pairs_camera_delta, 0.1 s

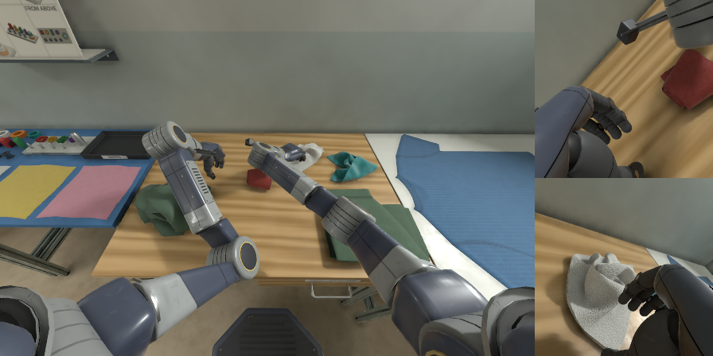R 94 -65 789, 24 45 86, 67 -71 19, 54, tips 15 13 125, 21 81 125, 4 81 125, -13 82 122, -28 84 109. L -170 -26 634, 0 64 76, -27 74 -62, 35, tips 15 -22 124, 21 -72 125, 4 -72 125, -13 -72 122, -27 -74 110. Base. Head 0 49. Camera 726, 0 -66 -75

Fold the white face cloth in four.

R: position x=+13 y=-7 z=+10 rotation rx=-2.9 ry=-2.0 rz=+1.8 grip=+14 thumb thumb_x=+0 thumb_y=-7 thumb_z=+0 index index_x=+0 index_y=+7 index_z=+0 middle middle_x=+0 middle_y=+7 middle_z=+0 ring ring_x=+0 ring_y=+7 ring_z=+0 little little_x=+0 little_y=+7 little_z=+0 | L: position x=+0 y=+0 z=+0 grip=+1 thumb thumb_x=+0 thumb_y=+0 thumb_z=+0 index index_x=+0 index_y=+0 index_z=+0 middle middle_x=+0 middle_y=+0 middle_z=+0 ring ring_x=+0 ring_y=-1 ring_z=+0 little little_x=+0 little_y=+0 little_z=+0 | base forward=+0 left=+0 turn_left=+0.0 | head pan=-0.1 tilt=+0.0
